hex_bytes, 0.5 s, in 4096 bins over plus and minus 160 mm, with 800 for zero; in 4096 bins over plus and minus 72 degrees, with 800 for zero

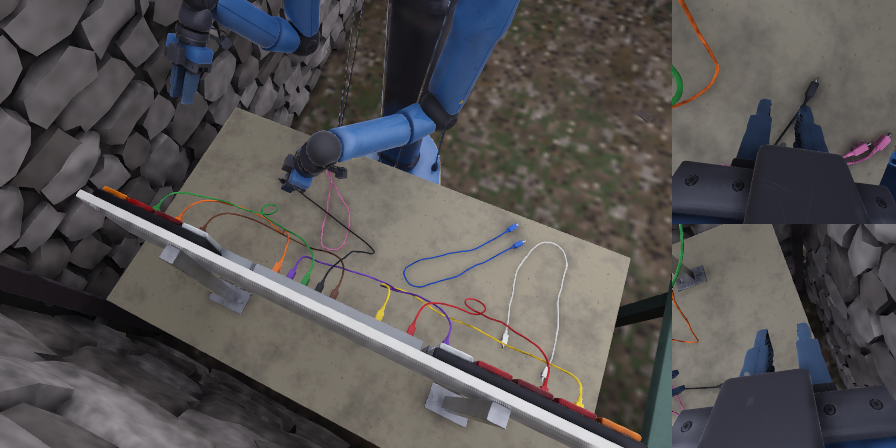R -399 746 632, -39 74 -54, -81 0 59, 26. L -170 929 493, -47 87 12, 24 0 97, 26. Base. Camera 1042, -5 93 37, 100 5 0

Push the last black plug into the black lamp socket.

800800800800800800B807FF9F0B1473481295BB80800800800
